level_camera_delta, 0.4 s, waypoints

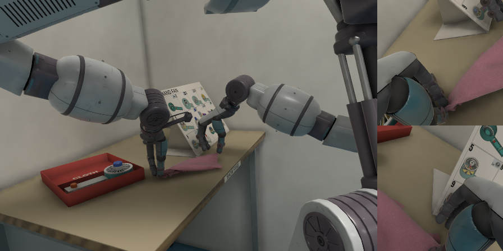R 62 311 1020, -2 100 2, -74 -3 68, 44, tips 21 26 153, 30 90 154, 6 90 154. L -123 328 865, 0 100 0, 32 0 -95, 0, tips 22 -50 151, 30 -69 154, 6 -68 153. Base. Camera 358, -2 21 98, 100 8 0

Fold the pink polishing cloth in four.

R495529496501500501501t500500500i500500500m500500500 L500500500t501495498i500507497m500499500 B500500500
